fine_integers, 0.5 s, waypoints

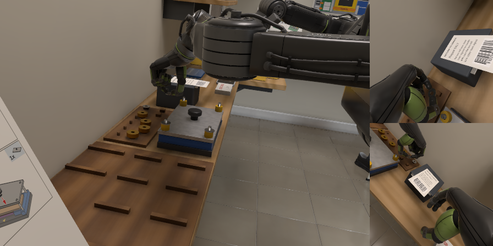R 384 -365 112, 0 0 -100, 97 26 0, 43, tips 15 18 125, 24 75 126, 6 76 125, -10 40 66, -22 39 60. L 530 -165 59, 0 0 -100, -86 51 0, 6, tips 18 -31 107, 18 -61 108, 6 -44 66, -10 -41 59, -21 -41 54. Base. Camera 330 717 327, 15 -92 -35, -98 -20 10
38419,-36530,11237,19162,24882,-37,4251,1508,1798,12470,2382,7530,12556,606,7567,12546,-979,4017,6630,-2160,3885,5971,53023,-16544,5948,-15546,27256,-39,637,1785,-3109,10655,1795,-6104,10771,638,-4388,6597,-964,-4108,5949,-2150,-4081,5363,0,0,0

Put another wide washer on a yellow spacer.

38402,-36517,11259,19163,24878,-31,4248,1518,1804,12471,2376,7605,12550,602,7587,12534,-981,4020,6631,-2142,3878,5972,41357,-14869,7458,-15542,27265,4,354,1760,-3225,10559,1798,-5844,10620,636,-4389,6587,-968,-4117,5933,-2105,-4044,5398,11,-1,-3
